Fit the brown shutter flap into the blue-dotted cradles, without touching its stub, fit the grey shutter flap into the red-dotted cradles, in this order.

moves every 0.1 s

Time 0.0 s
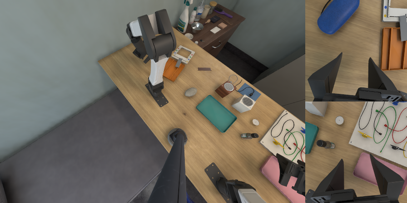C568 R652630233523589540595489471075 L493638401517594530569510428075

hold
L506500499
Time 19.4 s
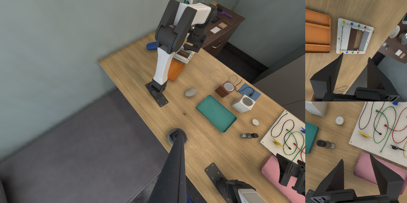C568 R652630233523589540595489471075 L563625408521590537549457576070

hold
hold
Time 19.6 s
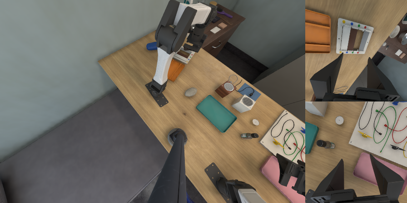C568 R652630233523589540595489471075 L563625408521590537549457576070

hold
hold
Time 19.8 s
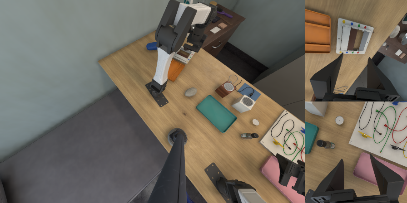C568 R652630233523589540595489471075 L563625408521590537549457576070

done
